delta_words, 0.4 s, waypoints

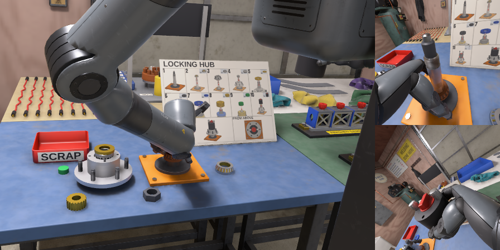R 378 159 1031, -95 26 -15, -16 0 99, 77, tips 10 1 123, 28 93 125, 6 95 124, -17 96 121. L -5 447 930, 31 88 35, 75 0 -66, 96, tips 17 11 122, 29 -103 125, 6 -105 125, -13 -40 67. Base. Camera 505, 3 36 93, 100 -8 0

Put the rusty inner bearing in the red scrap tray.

R up 2 near 1 tipaway 0 close 15t509542496i498476500m500486499r501495500 L left 1 near 1 tipaway 0 close 16t500487501i500504500m500508499r500500500 B500500500
